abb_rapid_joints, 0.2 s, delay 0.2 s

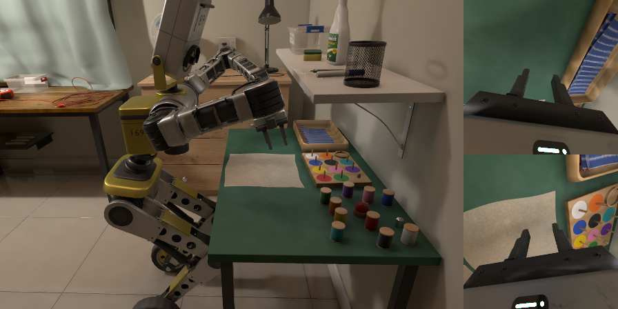R joints 111 18 -99 111 90 -82 6, 403 -11 789, 30 -1 -95, 95 -6 30, 46. L joints 125 49 -117 124 -88 71 -21, 415 178 787, 30 -1 -95, 95 -5 30, 45. Torso joints 173. Base. Camera 246 -1012 1212, -1 91 -42, 100 0 -3
T_ROB_R: MoveAbsJ [111.0,17.6,-99.2,110.7,90.2,-82.0,6.0], vmax, fine, tool0;
T_ROB_R: g_MoveTo 45.9;
T_ROB_L: MoveAbsJ [124.9,49.0,-117.4,123.7,-87.7,71.4,-21.5], vmax, fine, tool0;
T_ROB_L: g_MoveTo 45.2;
Set_torso [173.5];
Set_base [0.0,0.0,0.0];

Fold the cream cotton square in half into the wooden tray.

T_ROB_R: MoveAbsJ [110.1,32.8,-99.4,121.3,95.6,-82.8,0.5], vmax, fine, tool0;
T_ROB_R: g_MoveTo 53.8;
T_ROB_L: MoveAbsJ [122.1,34.5,-113.9,121.1,-79.2,71.4,-12.2], vmax, fine, tool0;
T_ROB_L: g_MoveTo 54.2;
Set_torso [174.7];
